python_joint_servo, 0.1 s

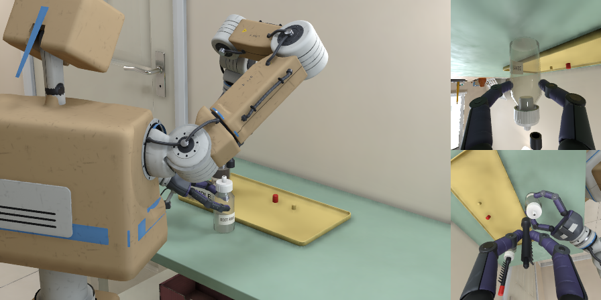R joints 143 40 -118 115 -70 30 34, 389 -257 213, 17 13 -98, -65 76 -1, 7, tips 0 -12 146, 0 12 146. L joints 75 -7 -96 84 -18 -25 -7, 372 -246 75, 27 -84 -47, 95 31 0, 43, tips 0 30 146, 0 -30 145. Torso joints 416. Base. Camera -1236 -713 838, 90 26 -35, 28 -96 0
right.servo_j([2.504, 0.703, -2.053, 2.005, -1.222, 0.519, 0.589])
right.gripper.move(0.007)
right.move_thumb(0.000, -0.012, 0.146)
right.move_index(0.000, 0.012, 0.146)
left.servo_j([1.311, -0.129, -1.679, 1.474, -0.310, -0.436, -0.120])
left.gripper.move(0.043)
left.move_thumb(0.000, 0.030, 0.146)
left.move_index(0.000, -0.030, 0.145)
torso.move(0.416)
base.move(0.000, 0.000, 0.000)

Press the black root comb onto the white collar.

right.servo_j([2.512, 0.698, -2.035, 2.036, -1.212, 0.538, 0.636])
right.gripper.move(0.000)
right.move_thumb(0.000, 0.002, 0.139)
right.move_index(0.000, -0.009, 0.136)
left.servo_j([1.311, -0.130, -1.679, 1.472, -0.311, -0.436, -0.119])
left.gripper.move(0.029)
left.move_thumb(0.000, 0.002, 0.136)
left.move_index(0.000, 0.008, 0.130)
